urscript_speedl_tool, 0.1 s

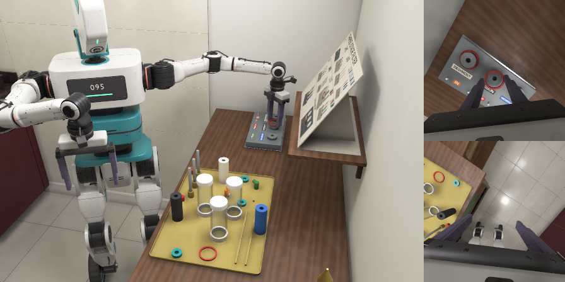R -373 733 948, 0 100 0, -98 0 -17, 128. L 287 914 1646, 0 100 0, 52 0 -85, 58. Base. Camera 985, -1 53 85, 100 1 0

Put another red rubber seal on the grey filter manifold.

speedl(in_tool([0.000, 0.000, 0.000, 0.00, 0.00, 0.00]), a=5) # right
rq_move(0) # right
speedl(in_tool([0.000, -0.001, 0.026, 0.00, 0.00, 0.00]), a=5) # left
rq_move(163) # left
set_base([0.000, 0.000, 0.00])
